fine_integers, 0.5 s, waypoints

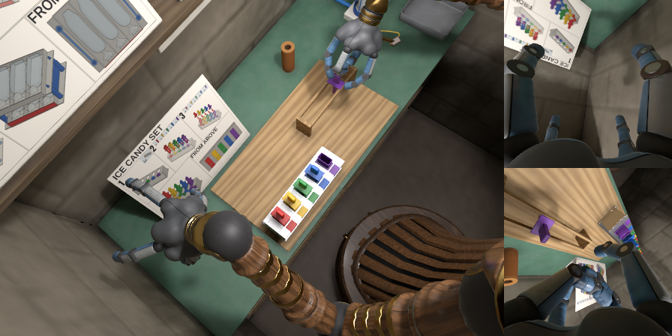R 633 -69 225, -12 56 -82, -13 81 57, 0, tips 0 35 116, 30 0 179, -1 -5 142, -29 0 179. L 565 575 423, 59 40 -71, -80 12 -59, 195, tips 0 110 179, 110 0 179, 0 -110 179, -110 0 179. Base. Camera 271 431 1211, 31 -11 -94, -63 -77 -11
63331,-6921,22512,2533,-29127,-9113,0,0,3535,11573,2962,13,17902,-141,-491,14219,-2925,-19,17923,56550,57474,42292,-16851,16567,-1948,19540,0,10978,17882,10983,0,17879,0,-10983,17879,-10983,2,17879,0,0,0

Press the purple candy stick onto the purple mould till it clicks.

68114,-13136,18228,2869,-29249,-9231,0,0,3435,12170,2972,14,17898,-115,-728,14007,-2885,28,17903,56545,57461,42291,-16861,16570,-1950,19540,0,10979,17881,10987,0,17877,1,-10987,17877,-10987,2,17877,-7,-4,-1
